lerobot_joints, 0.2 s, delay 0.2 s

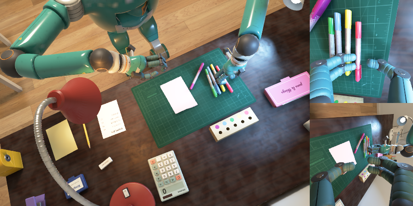R joints 119 77 -72 118 112 -44 -15, 502 -21 910, 15 73 -66, 13 65 75, 26, tips 0 -22 129, 12 21 130, -12 21 130. L joints 116 70 -83 87 102 -78 -53, 593 234 757, -1 -11 -99, 7 99 -11, 22, tips 0 20 129, 12 -19 130, -12 -19 130. Torso joints 295. Base. Camera 889 -132 1619, -37 5 -93, 41 90 -11
{"right_j1.pos": 118.8, "right_j2.pos": 77.2, "right_j3.pos": -71.6, "right_j4.pos": 117.8, "right_j5.pos": 112.5, "right_j6.pos": -43.6, "right_j7.pos": -14.8, "right_grip.pos": 20, "right_thumb_x.pos": 0.0, "right_thumb_y.pos": -22.1, "right_thumb_z.pos": 129.2, "right_index_x.pos": 11.5, "right_index_y.pos": 20.7, "right_index_z.pos": 130.2, "right_middle_x.pos": -11.5, "right_middle_y.pos": 20.7, "right_middle_z.pos": 130.2, "left_j1.pos": 116.0, "left_j2.pos": 70.5, "left_j3.pos": -83.3, "left_j4.pos": 86.8, "left_j5.pos": 102.1, "left_j6.pos": -78.1, "left_j7.pos": -52.8, "left_grip.pos": 17, "left_thumb_x.pos": 0.0, "left_thumb_y.pos": 20.0, "left_thumb_z.pos": 129.5, "left_index_x.pos": 11.5, "left_index_y.pos": -18.8, "left_index_z.pos": 130.1, "left_middle_x.pos": -11.5, "left_middle_y.pos": -18.6, "left_middle_z.pos": 130.1, "t1.pos": 295.1, "forward.pos": 0.0, "left.pos": 0.0, "turn_left.pos": 0.0}

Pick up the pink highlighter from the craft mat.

{"right_j1.pos": 118.9, "right_j2.pos": 77.1, "right_j3.pos": -71.6, "right_j4.pos": 117.8, "right_j5.pos": 112.5, "right_j6.pos": -43.6, "right_j7.pos": -14.8, "right_grip.pos": 21, "right_thumb_x.pos": 0.0, "right_thumb_y.pos": -22.0, "right_thumb_z.pos": 129.4, "right_index_x.pos": 11.5, "right_index_y.pos": 20.9, "right_index_z.pos": 130.2, "right_middle_x.pos": -11.5, "right_middle_y.pos": 20.9, "right_middle_z.pos": 130.2, "left_j1.pos": 116.9, "left_j2.pos": 71.1, "left_j3.pos": -84.8, "left_j4.pos": 88.5, "left_j5.pos": 98.2, "left_j6.pos": -80.6, "left_j7.pos": -51.1, "left_grip.pos": 18, "left_thumb_x.pos": 0.0, "left_thumb_y.pos": 20.5, "left_thumb_z.pos": 129.1, "left_index_x.pos": 11.5, "left_index_y.pos": -19.7, "left_index_z.pos": 130.9, "left_middle_x.pos": -11.5, "left_middle_y.pos": -19.4, "left_middle_z.pos": 131.9, "t1.pos": 295.1, "forward.pos": 0.0, "left.pos": 0.1, "turn_left.pos": 0.0}
